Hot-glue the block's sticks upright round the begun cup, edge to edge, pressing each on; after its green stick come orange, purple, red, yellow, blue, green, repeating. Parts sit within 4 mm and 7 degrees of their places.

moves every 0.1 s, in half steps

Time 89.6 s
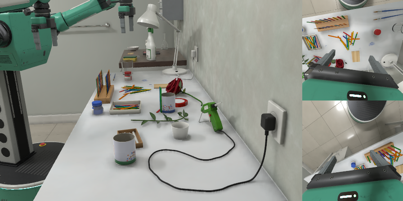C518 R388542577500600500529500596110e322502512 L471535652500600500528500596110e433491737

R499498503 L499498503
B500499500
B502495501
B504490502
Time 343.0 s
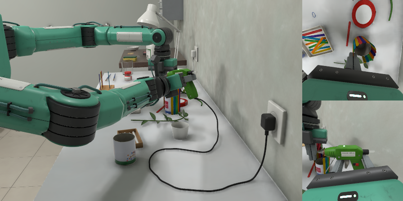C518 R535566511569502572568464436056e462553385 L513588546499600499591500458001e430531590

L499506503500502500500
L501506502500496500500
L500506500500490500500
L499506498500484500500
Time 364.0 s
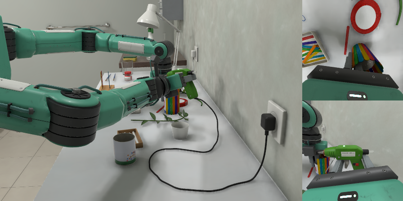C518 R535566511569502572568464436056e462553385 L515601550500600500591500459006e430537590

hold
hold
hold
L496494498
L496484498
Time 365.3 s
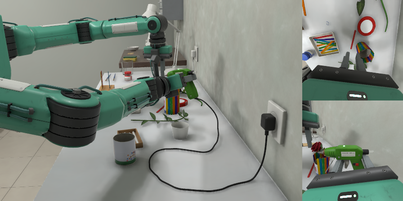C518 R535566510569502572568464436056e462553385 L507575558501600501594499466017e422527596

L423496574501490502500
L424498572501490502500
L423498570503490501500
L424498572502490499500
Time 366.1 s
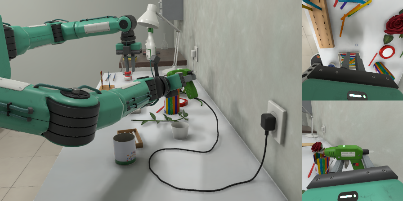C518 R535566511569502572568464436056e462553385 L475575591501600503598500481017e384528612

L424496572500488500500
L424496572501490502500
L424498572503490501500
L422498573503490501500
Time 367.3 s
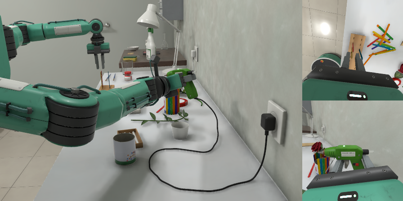C518 R535566510569502572568464436056e462553385 L434579632501600505600499502017e342529610

hold
L498496497502500499500
hold
hold
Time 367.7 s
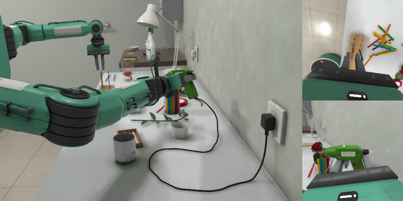C518 R535566511569502572568464436056e462553385 L434581632500600506600500503017e342529610

hold
hold
L499514498
L499530498
L499536498
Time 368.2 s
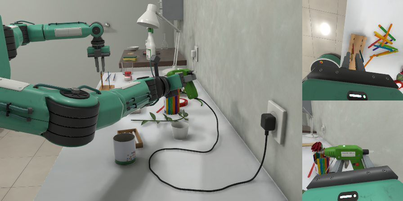C518 R535566510569502572568464436056e462553385 L434584632500600506600500503017e342528610

L500532500
L499518498
hold
L498496497500500500500
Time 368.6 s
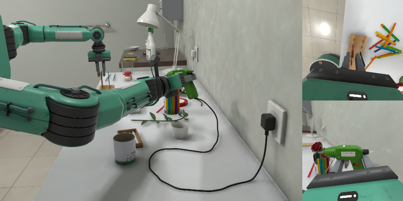C518 R535566511569502572568464436056e462553385 L434589632500600506600500503017e343528610

L499496498500500500483
hold
hold
hold
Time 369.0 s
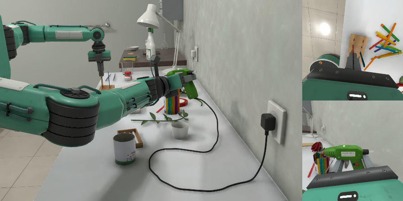C518 R535566511569502572568464436056e462553385 L434589632500600506600500503001e343528610

hold
L498492501496500500500
L498484504493500500500
L498462501495500499500
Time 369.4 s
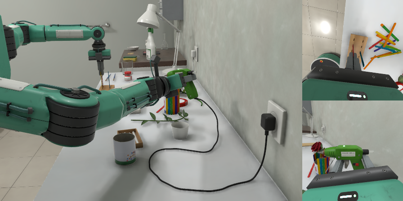C518 R535566511569502572568464436056e462553385 L434587633500600502600500503001e343528610

L497438499
L496412498e508506502
L496396498500504500500e516508504
L500386496500508500500e523504508
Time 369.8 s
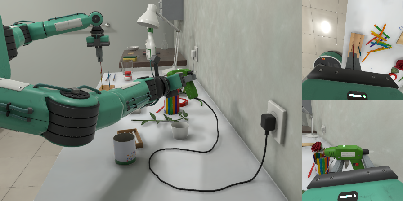C518 R535566510569502572568464436056e462553385 L434567633500600502600500501001e344529610

L505392488500512500500e535500508
L524420461500514500500
L543450431500516500500
L559474413500516500500
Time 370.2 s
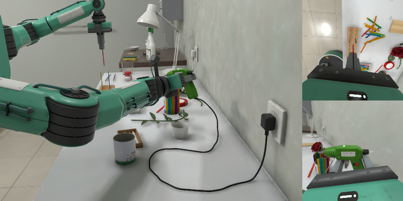C518 R535566511569502572568464436056e462553385 L441552622501600502599499490001e352529612

L562488407498514501500
L562494407498512501500
L561494405500512500500
L561494405500512500500
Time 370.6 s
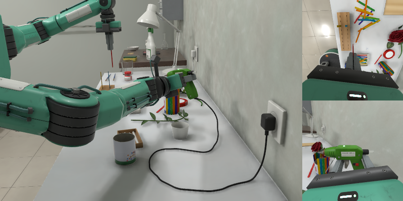C518 R535566511569502572568464436056e462553385 L453551605500600502598500482001e365527613

L561494405500514500500
L562494404499514498500
L562494407499512498500
L560492408498512501500
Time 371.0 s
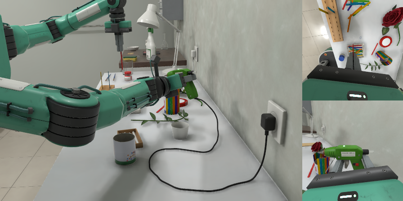C518 R535566511569502572568464436056e462553385 L468550582500600501596500471001e383526612

L561492405498514501500e592490479
L561494405499514498500e593490474
L562494407499512498500e593492469
L562494407500512500500e592488463
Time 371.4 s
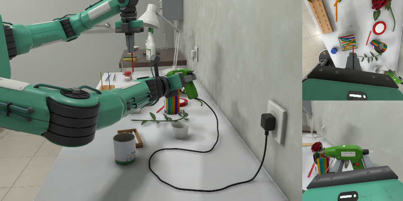C518 R535566511569502572568464436056e462553385 L482549561500600501592500462001e403524606

L561494405500514500500e592490459
L559492406499514498500e592492452
L560494408499512498500
L560494408499512498500e584482442
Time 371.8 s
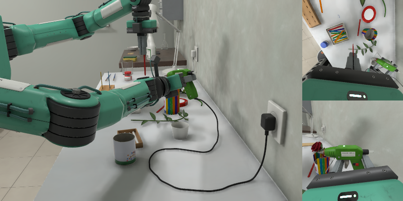C518 R535566511569502572568464436056e462553385 L495549541500600500588500453001e422522596

L560492408500514500500e578470439
L554492421500512500500e565478444
L547496438499508498500e553492451
L537498460499506498500
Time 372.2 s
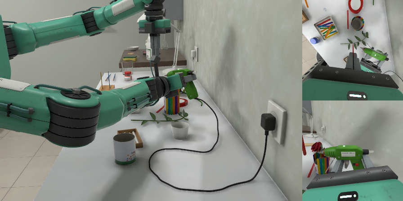C518 R535566510569502572568464436056e462553385 L507548525500600500584500446001e437517584

L526496473499506498500
L513496486
hold
hold
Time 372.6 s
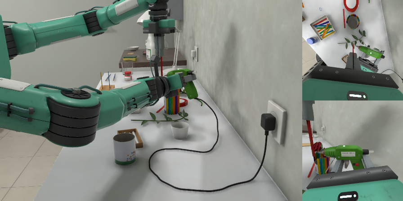C518 R535566511569502572568464436056e462553385 L510548523500600500583500444001e440517580

hold
hold
L506500494
L511504491
L508508491
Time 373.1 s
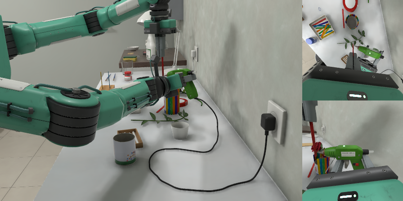C518 R535566510569502572568464436056e462553385 L511548522500600500583499444001e441517579

L503508494
hold
hold
R497496499500500500490
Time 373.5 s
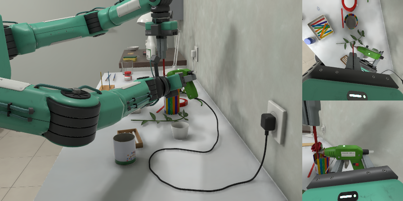C518 R535566511569502572568464436056e462553385 L512550522500600500583499444001e441518578

hold
hold
hold
R496496498500500500503 L498500497500500500500
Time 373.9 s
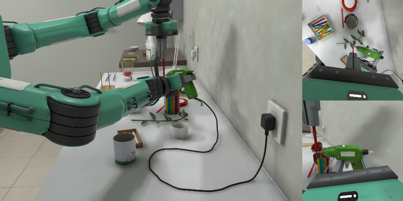C518 R535566511569503572568464436054e462553385 L512550522500600500583500444001e441518578

L498508497
L499518498
L497526499
L497528499
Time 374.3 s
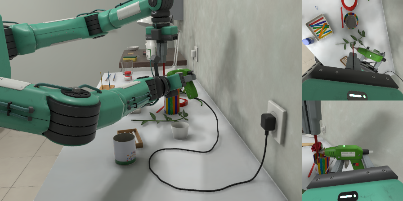C518 R535566511569503572568464436056e462553385 L512555522500600500583500444001e441520579

L497524499
L498518497
L498510497
hold
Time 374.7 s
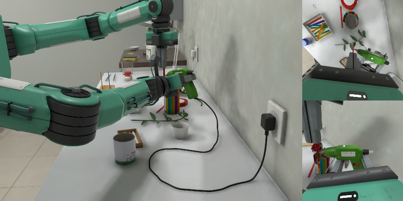C518 R535566511569503572568464436056e462553385 L512559522500600500583500444001e441522579

hold
R499498498502500499490
hold
hold
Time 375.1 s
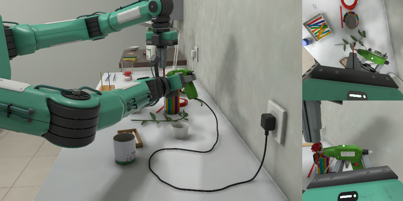C518 R535566511569502572568464436052e462554385 L512559522500600500583500444001e441522579

hold
R496496498500500500503
L498500497
L496504500
L485506513500498500500
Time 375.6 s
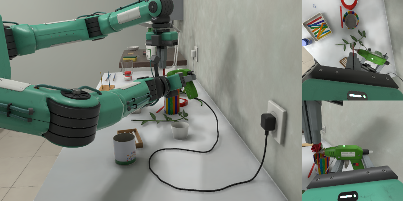C518 R535566510569502572568464436056e462553385 L512559522500600500583500444001e441522580

L475502533500494500500
R497496499 L476496562500484500500e464496534
L481498587500476500500
L486516591500470500500
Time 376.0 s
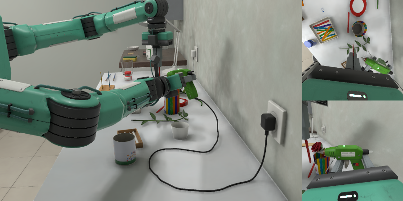C518 R535566511569502572568464436056e462554385 L508560535500600500589500454001e433522588

L490542579501468502500
L496570546501468502500
L501588513500474500500
L508582498500484500500e505524497
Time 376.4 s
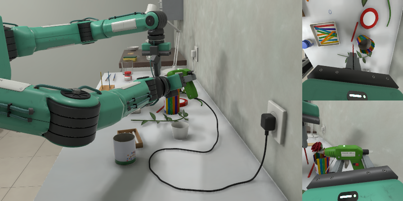C518 R535566511569502572568464436056e462553385 L507574546499600500597501475001e427529593

L513562495
L513544495
L511532496
L506514499
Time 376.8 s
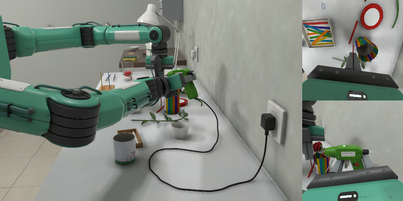C518 R535566511569502572568464436056e462553385 L510586545499600499597501477001e429532591

hold
hold
hold
hold
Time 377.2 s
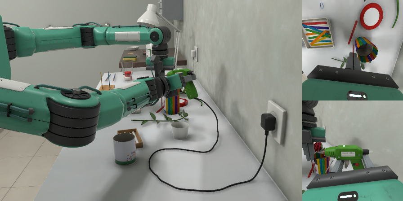C518 R535566511569502572568464436056e462553385 L511586545499600499597501477001e429532591

L503498498500514500500
L507498500500526500500
L507498500502522499500
L503500498502510499500
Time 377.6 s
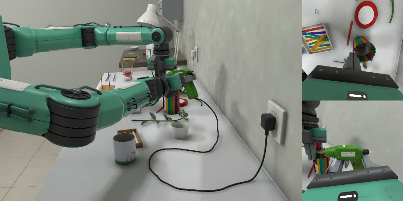C518 R535566511569502572568464436056e462553385 L512586546499600500593501464001e430532590

L500502500499508498500
L499506503499510498500
L499506503500508500500
L499506503
